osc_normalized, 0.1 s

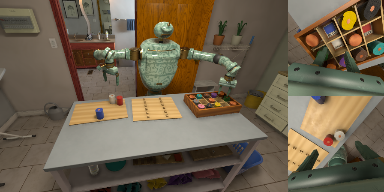R 371 -451 1032, -1 0 -100, -65 -76 1, 110. L 528 420 954, 0 0 -100, -62 -79 0, 51. Base. Camera 1327 -372 1492, -83 15 -53, 17 99 2

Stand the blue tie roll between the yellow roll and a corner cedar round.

[0.000, 0.000, 0.000, 0.000, 0.000, 0.000, -1.00, 0.032, -0.137, 0.001, 0.003, 0.001, 0.048, 0.08, 0.000, 0.000, 0.000]
